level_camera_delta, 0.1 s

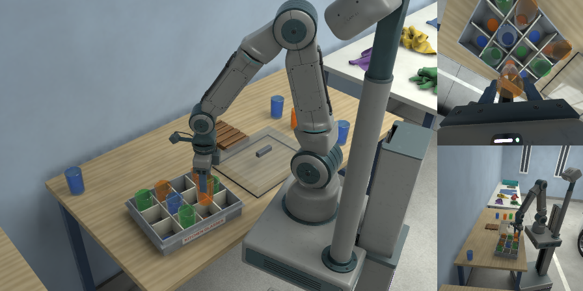R -48 903 1052, 0 100 0, 15 0 99, 55. Base. Camera 1076, -1 59 81, 100 1 0

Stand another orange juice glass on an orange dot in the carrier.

R500504500500500500492 B500500500
